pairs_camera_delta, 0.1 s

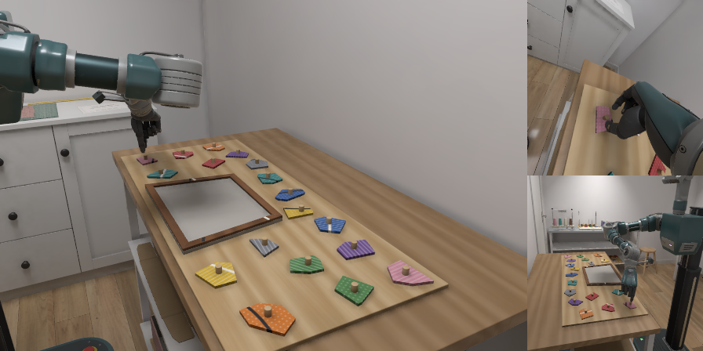R -363 -90 1290, 1 93 38, -11 -37 92, 14, tips 15 26 125, 15 67 126, 6 43 75, -10 40 66, -21 39 60. Base. Camera 460, -1 -93 -38

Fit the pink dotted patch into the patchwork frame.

position x=+2 y=+5 z=+3 rotation rx=+0.0 ry=+0.0 rz=+0.0 grip=-5 thumb thumb_x=+0 thumb_y=+2 thumb_z=+0 index index_x=+0 index_y=-1 index_z=+0 middle middle_x=+0 middle_y=+1 middle_z=+0 ring ring_x=-1 ring_y=+0 ring_z=+0 little little_x=+1 little_y=+0 little_z=+0
